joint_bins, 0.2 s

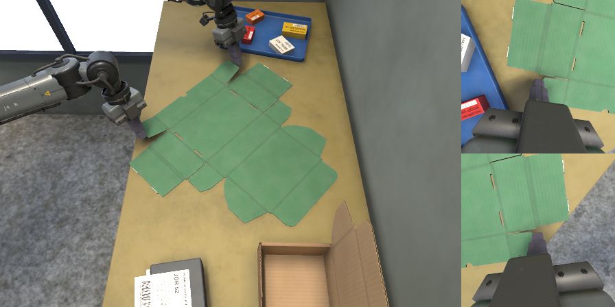R joints 6 25 -56 106 21 -86 63, 377 -119 43, 30 -15 -94, -44 -90 1, 0. L joints 10 -3 12 83 -26 -74 -12, 550 237 45, 32 -15 -94, -44 -90 0, 0. Torso joints 562. Base. Camera 776 -534 800, -16 49 -86, 95 31 0

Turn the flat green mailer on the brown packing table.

105 124 170 134 103 143 90 1 99 130 111 162 151 127 149 1 128 128 128 128
